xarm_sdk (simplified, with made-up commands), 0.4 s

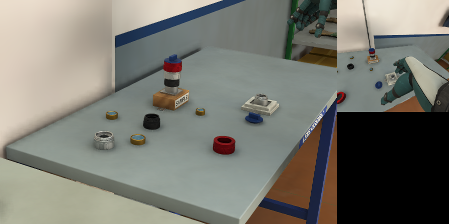R 407 -211 287, 38 31 -87, 72 -69 6, 91, tips 15 -12 123, 19 105 124, 4 82 122, -13 88 122, -28 96 106. Base. Camera 223 1235 575, 34 -87 -36, -92 -38 4
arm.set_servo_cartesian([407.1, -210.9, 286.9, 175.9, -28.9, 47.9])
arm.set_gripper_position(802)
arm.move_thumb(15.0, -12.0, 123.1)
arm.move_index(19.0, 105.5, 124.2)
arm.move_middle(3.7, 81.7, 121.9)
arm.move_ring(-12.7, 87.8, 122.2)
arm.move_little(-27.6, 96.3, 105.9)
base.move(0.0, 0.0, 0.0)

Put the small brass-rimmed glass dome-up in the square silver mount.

arm.set_servo_cartesian([406.8, -211.1, 286.6, 175.9, -28.8, 47.9])
arm.set_gripper_position(633)
arm.move_index(15.6, 105.6, 124.2)
arm.move_middle(5.7, 42.7, 78.9)
arm.move_ring(-9.7, 39.8, 70.2)
arm.move_little(-21.5, 38.4, 61.5)
